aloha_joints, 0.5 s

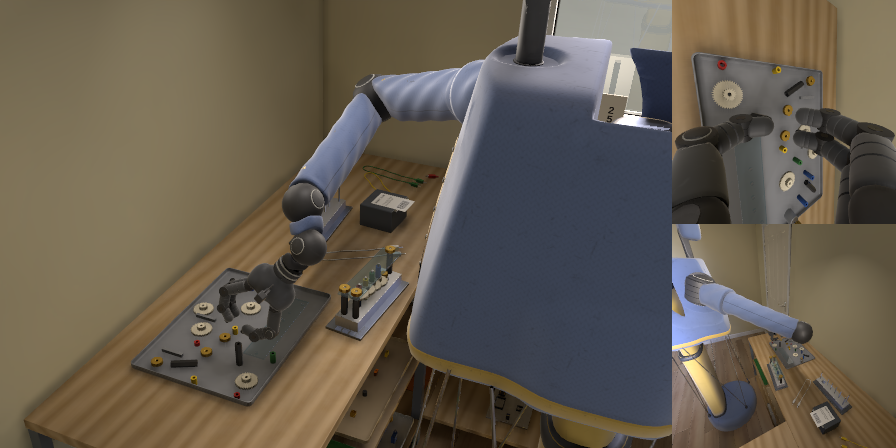R joints 68 42 -104 129 -44 -62 153, 613 -57 125, 58 22 -79, 82 -13 56, 24, tips 0 -24 159, 15 23 160, -15 23 160. Torso joints 850. Base. Camera -69 1045 1127, 32 -80 -50, -93 -38 1
[1.187, 0.727, -1.817, 2.251, -0.764, -1.089, 2.677, 0.16, 0.000, -0.024, 0.159, 0.015, 0.023, 0.160, -0.015, 0.023, 0.160, 0.850, 0.000, 0.000, 0.000]

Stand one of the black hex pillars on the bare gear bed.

[1.373, 0.556, -1.837, 2.095, -1.217, -0.553, 2.517, 0.16, 0.000, -0.024, 0.159, 0.015, 0.023, 0.160, -0.015, 0.023, 0.160, 0.850, 0.000, 0.000, 0.000]
